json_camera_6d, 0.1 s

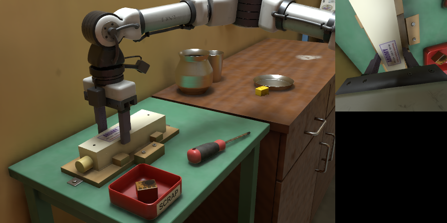R -116 48 778, 4 92 39, 78 22 -59, 60. Base. Camera 1179, -3 -92 -39
{"arm": {"position": [-0.116, 0.048, 0.778], "rotation": [0.627, -0.322, 0.709, 0.778, 0.218, -0.590], "gripper": 0.060}, "base": [0.000, 0.000, 0.000]}

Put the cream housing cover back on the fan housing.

{"arm": {"position": [-0.116, 0.048, 0.778], "rotation": [0.628, -0.323, 0.708, 0.778, 0.218, -0.590], "gripper": 0.078}, "base": [0.000, 0.000, 0.000]}
